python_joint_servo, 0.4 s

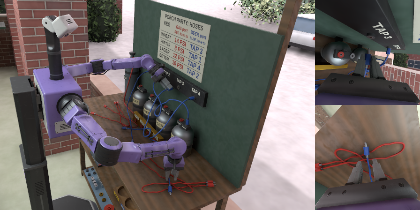R joints 44 84 123 91 66 87 93, 456 -503 81, 5 11 -99, -91 41 0, 31. L joints 91 13 105 63 73 63 41, 683 -75 354, 44 -64 -63, -1 -71 71, 18. Torso joints 759. Base. Camera -166 -1292 984, 48 75 -45, 86 -50 8
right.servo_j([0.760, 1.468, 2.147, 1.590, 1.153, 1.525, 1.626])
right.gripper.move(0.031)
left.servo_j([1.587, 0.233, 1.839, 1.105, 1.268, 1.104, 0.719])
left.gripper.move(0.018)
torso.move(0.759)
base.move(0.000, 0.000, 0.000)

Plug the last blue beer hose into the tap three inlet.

right.servo_j([0.740, 1.434, 2.100, 1.556, 1.061, 1.497, 1.715])
right.gripper.move(0.028)
left.servo_j([1.600, 0.148, 1.854, 0.919, 1.317, 1.125, 0.606])
left.gripper.move(0.000)
